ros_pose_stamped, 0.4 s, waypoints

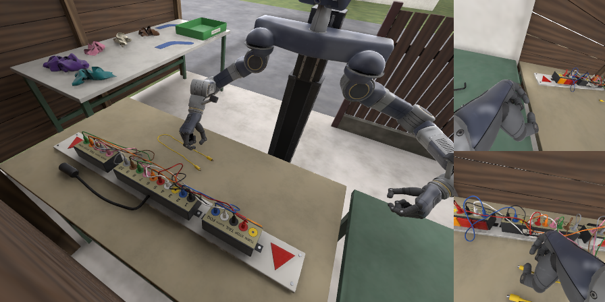R 500 -242 895, 10 44 -89, 97 -23 0, 11, tips 18 28 106, 18 65 108, 7 43 75, -10 41 66, -22 39 59. L 394 429 920, 8 -82 -57, -100 -9 0, 11, tips 17 -29 107, 17 -66 108, 7 -43 74, -10 -40 66, -21 -39 59. Base. Camera 996 137 1482, -64 -32 -70, -50 87 6
right_pose: {position: {x: 0.5004, y: -0.2423, z: 0.8945}, orientation: {x: -0.763, y: -0.604, z: -0.182, w: 0.144}}
right_gripper: {position: 0.0110}
right_thumb: {thumb_x: 0.0178, thumb_y: 0.0284, thumb_z: 0.1058}
right_index: {index_x: 0.0175, index_y: 0.0655, index_z: 0.1075}
right_middle: {middle_x: 0.0066, middle_y: 0.0433, middle_z: 0.0747}
right_ring: {ring_x: -0.0099, ring_y: 0.0406, ring_z: 0.0659}
right_little: {little_x: -0.0219, little_y: 0.0391, little_z: 0.0591}
left_pose: {position: {x: 0.3945, y: 0.4287, z: 0.9203}, orientation: {x: 0.655, y: -0.597, z: 0.342, w: 0.312}}
left_gripper: {position: 0.0109}
left_thumb: {thumb_x: 0.0174, thumb_y: -0.0286, thumb_z: 0.1066}
left_index: {index_x: 0.0174, index_y: -0.0656, index_z: 0.1080}
left_middle: {middle_x: 0.0066, middle_y: -0.0434, middle_z: 0.0743}
left_ring: {ring_x: -0.0097, ring_y: -0.0399, ring_z: 0.0663}
left_little: {little_x: -0.0210, little_y: -0.0395, little_z: 0.0591}
base: {forward: 0.0000, left: 0.0000, turn_left: 0.000}

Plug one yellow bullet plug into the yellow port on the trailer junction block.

right_pose: {position: {x: 0.5042, y: -0.2416, z: 0.8077}, orientation: {x: -0.761, y: -0.605, z: -0.183, w: 0.145}}
right_gripper: {position: 0.0113}
right_thumb: {thumb_x: 0.0177, thumb_y: 0.0283, thumb_z: 0.1058}
right_index: {index_x: 0.0175, index_y: 0.0654, index_z: 0.1075}
right_middle: {middle_x: 0.0066, middle_y: 0.0433, middle_z: 0.0748}
right_ring: {ring_x: -0.0099, ring_y: 0.0407, ring_z: 0.0658}
right_little: {little_x: -0.0217, little_y: 0.0391, little_z: 0.0591}
left_pose: {position: {x: 0.3944, y: 0.4281, z: 0.9205}, orientation: {x: 0.655, y: -0.598, z: 0.342, w: 0.311}}
left_gripper: {position: 0.0110}
left_thumb: {thumb_x: 0.0169, thumb_y: -0.0281, thumb_z: 0.1060}
left_index: {index_x: 0.0171, index_y: -0.0655, index_z: 0.1080}
left_middle: {middle_x: 0.0066, middle_y: -0.0434, middle_z: 0.0744}
left_little: {little_x: -0.0216, little_y: -0.0395, little_z: 0.0586}
base: {forward: 0.0000, left: 0.0004, turn_left: 0.000}
